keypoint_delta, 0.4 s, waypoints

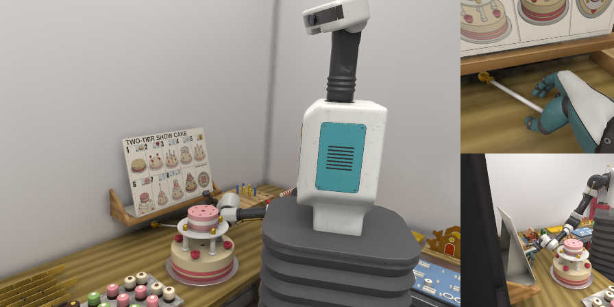R -135 673 1371, -60 79 -10, -24 -6 97, 44, tips 15 16 124, 24 72 125, 6 77 125, -10 41 66, -22 39 60. Base. Camera 691, 1 25 97, 100 -4 0

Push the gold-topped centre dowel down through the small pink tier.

R498501499495501520502498498t500506500i500494500m500494500r500500500l500500500 B500500500
